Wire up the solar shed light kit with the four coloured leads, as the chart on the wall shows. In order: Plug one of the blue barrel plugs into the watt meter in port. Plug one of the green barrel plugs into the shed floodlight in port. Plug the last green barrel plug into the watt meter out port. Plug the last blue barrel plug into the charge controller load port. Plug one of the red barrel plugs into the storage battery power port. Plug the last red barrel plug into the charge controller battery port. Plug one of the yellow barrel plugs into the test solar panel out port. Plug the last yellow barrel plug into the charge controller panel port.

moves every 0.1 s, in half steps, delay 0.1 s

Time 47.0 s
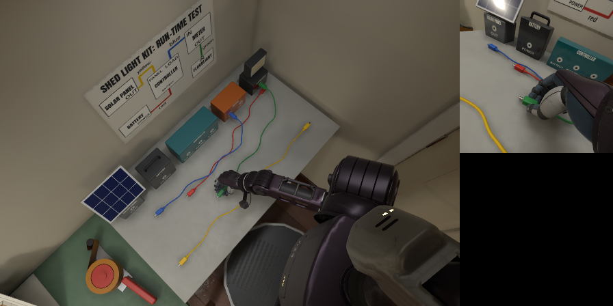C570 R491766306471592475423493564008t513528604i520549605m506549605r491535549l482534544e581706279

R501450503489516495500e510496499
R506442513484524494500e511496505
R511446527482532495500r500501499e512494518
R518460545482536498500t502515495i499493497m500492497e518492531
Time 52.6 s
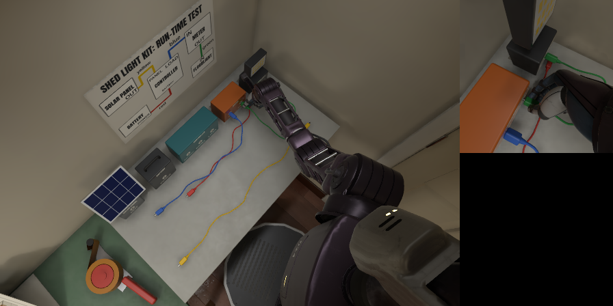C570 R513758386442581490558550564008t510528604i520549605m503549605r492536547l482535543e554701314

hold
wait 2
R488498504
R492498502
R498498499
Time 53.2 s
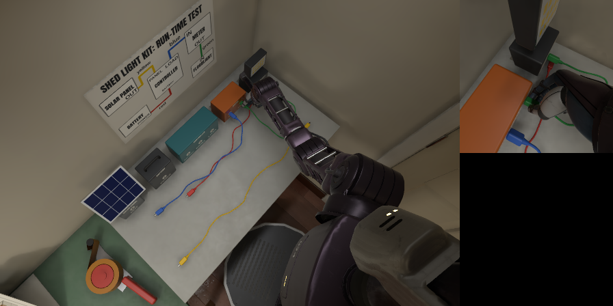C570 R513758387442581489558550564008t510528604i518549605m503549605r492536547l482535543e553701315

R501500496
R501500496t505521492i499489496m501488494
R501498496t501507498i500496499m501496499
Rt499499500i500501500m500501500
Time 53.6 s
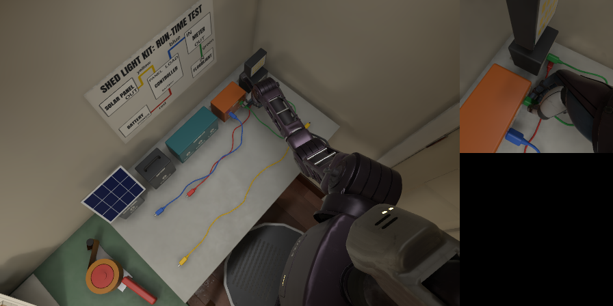C570 R513758386442581490558550565008t511528604i518549605m503549605r492536547l482535543e554701314

Rt499497500i499503500m499503500
Rt499496500i499505500m499505500
Rt501495500i500506500m500507500r500499503l501498502
Rt502497500i501504499m502505499l500499502
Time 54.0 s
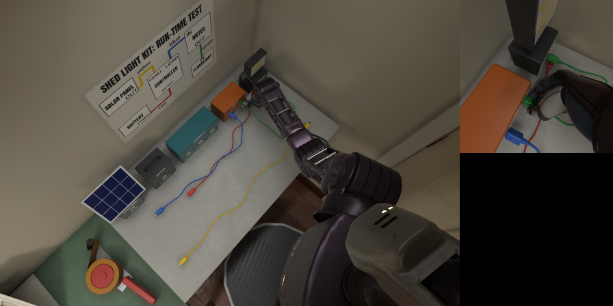C570 R513758386442580490557550565015t510525604i518553606m503552606r492536547l482535543e555701314

Ri502502499r500498506l500499505
Rr500500503l500500503
Rm501500500r500500503
Rr500500502l500500501
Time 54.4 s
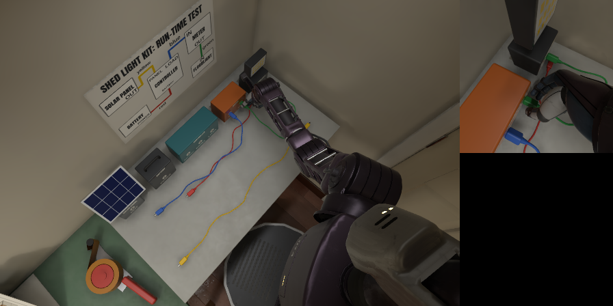C570 R513758386442580490558550565022t512522604i520557605m504557605r492535552l482534547e555701314

Rl500500501
Rl500500501
Rr500500501l500500501
R504492498e513500502
R511476498503496502500
R513464484509488504500r500499501l501499501
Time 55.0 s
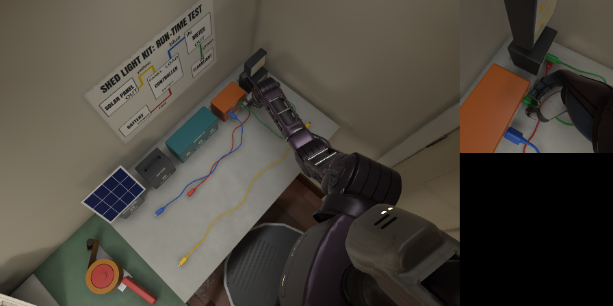C570 R513757386442580490557550565022t512522604i520557605m505557605r492535555l481534549e555701314

R504460464513480506500
R487468436516472506500t500498500i500502500m500502500
R466480417518468505500
R453490409520466506500
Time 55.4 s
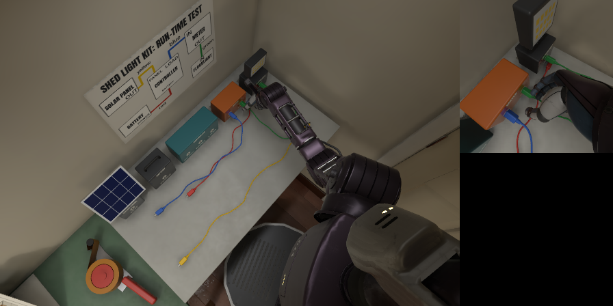C570 R513750378441580488545545577024t512521604i520558605m505558605r492534556l482533550e563704307

R446494404519464508500
R448494405519464508500e529510442
R448494405520464506500e541500460
R447496407520466506500e540496472
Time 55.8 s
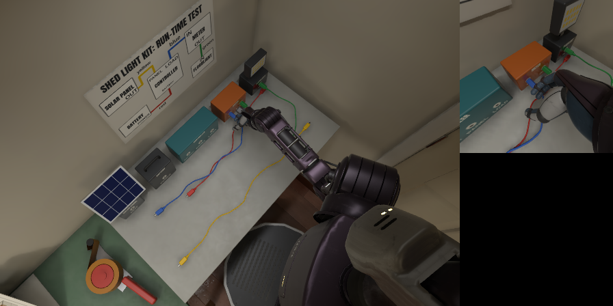C570 R503749359441579485523535591026t512520604i520559605m505559605r492534556l482533550e568708294

R443496405519464508500e537494484
R439498407517464507500e523498484
R436500409517464507500e507500486
R431502413518464505500e499500497
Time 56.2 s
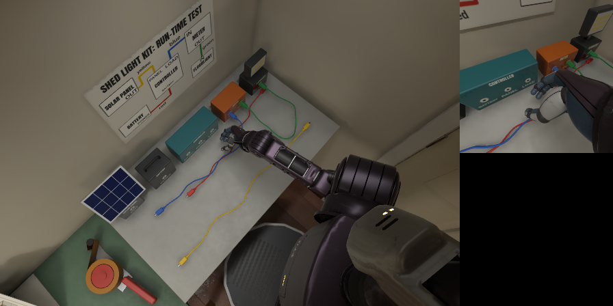C570 R492748341442579481499522597026t512520604i520559605m505559605r492534556l482533550e575707290

R426504412518464505500e489502502
R424506416517464504500
R420506418515464503500e467508507
R417508416517462504500e461506515
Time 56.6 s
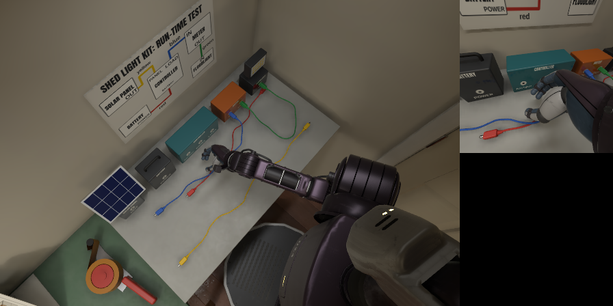C570 R477749324445580477475510596026t512520604i520559605m505559605r492534556l482533550e573708288

R417508419517462504500e455506513
R419508420517464504500e450504514
R422508422515466503500e445502518
R430508432515470503500e447500515
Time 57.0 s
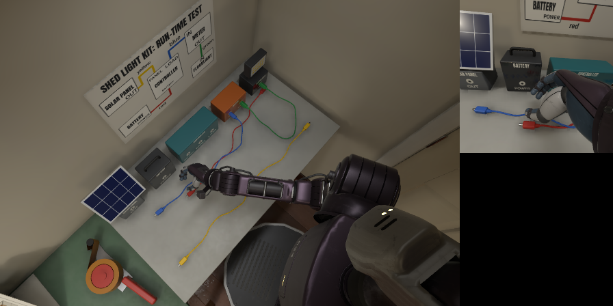C570 R461751307449582473451498587026t512520604i520559605m505559605r492534556l482533550e563709290

R439506440512474503500e450498517
R453504452509478501500e457496517
R464502464507484500500e467496514
R477502477504490501500
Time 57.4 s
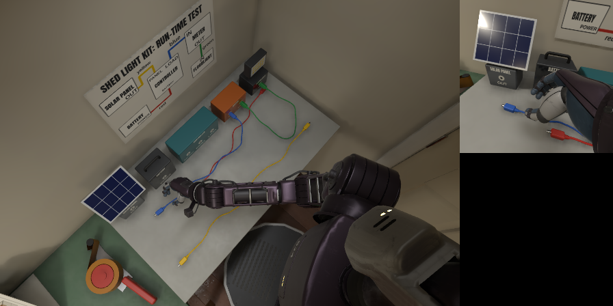C570 R450752296453583471437491577026t512520604i520559605m505559605r492534556l482533550e554709293

R489500488
hold
hold
hold
hold
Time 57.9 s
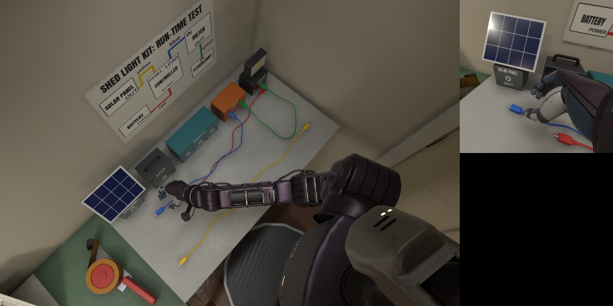C570 R448752294453584471435490575026t512520604i520559605m505559605r492534556l482533550e551709294

hold
R498502499
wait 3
R493508493503500495500
R483516489507500490500
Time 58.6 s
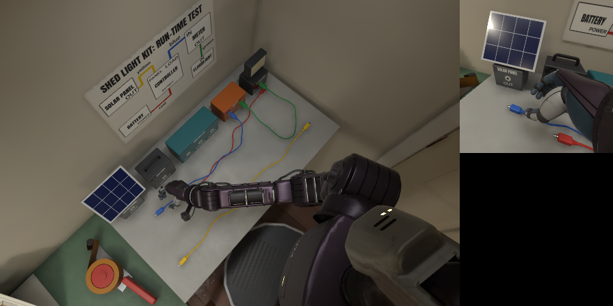C570 R448753294453584471435490575026t512520604i520559605m505559605r492534556l482533550e551708294

R475526483510502485500
R469532482512502482500
R470538480509502482500
R475540483507502486500
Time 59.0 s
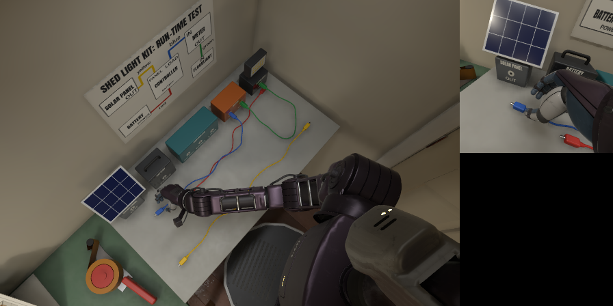C570 R444758292461589476435491575026t512520604i520559605m505559605r492534556l482533550e543708290

R483536489506502492500
R490530493
R496520495
R498512496
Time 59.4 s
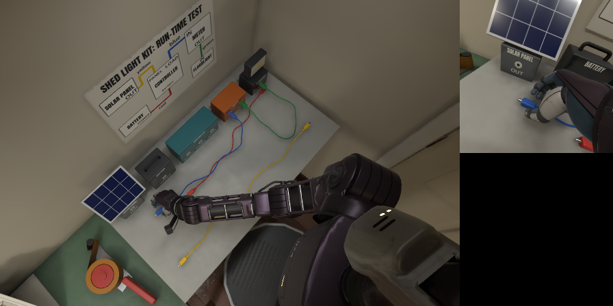C570 R440765290467592480435493575026t512520604i520559605m505559605r492534556l482533550e535707285

R501504498501500498500
hold
hold
Rt500504500i500497500m500495500
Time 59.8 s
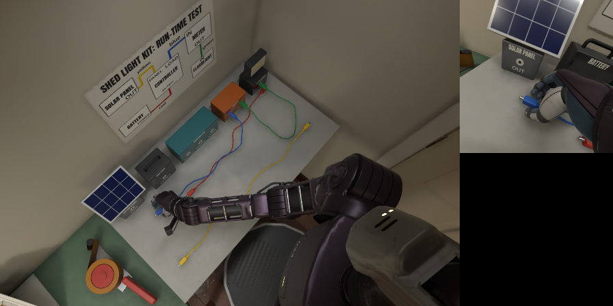C570 R440766290467592480435493575026t513520604i520559605m505559605r492534556l482533550e534707285

hold
Ri500497500m500495500
Rt500504500i500497500m500495500
Ri500497500m500495500
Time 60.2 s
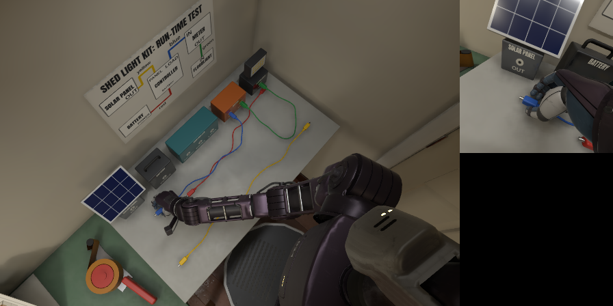C570 R440766290467593481435493575019t513524604i520556605m505555605r492534556l482533550e534707285

Rt500503500i500497500m500495500
Rt500503500i500497500m500495500
Rt500504500i500497500m500495500
Rt500499500i500496500m500499500
